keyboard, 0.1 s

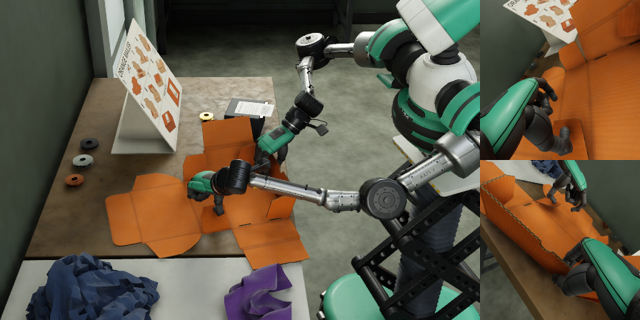R 87 986 1406, -10 99 -6, -88 -12 -46, 0, tips 16 40 123, 17 53 125, 5 51 123, -13 47 121, -28 50 109. L -78 976 1257, -13 98 16, 63 21 -75, 33, tips 15 -14 110, 15 -81 111, 6 -43 74, -10 -40 66, -22 -39 60. Base. Camera 1011, 0 56 83, 100 -1 0

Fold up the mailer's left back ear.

L> d3 r7 s8 x1
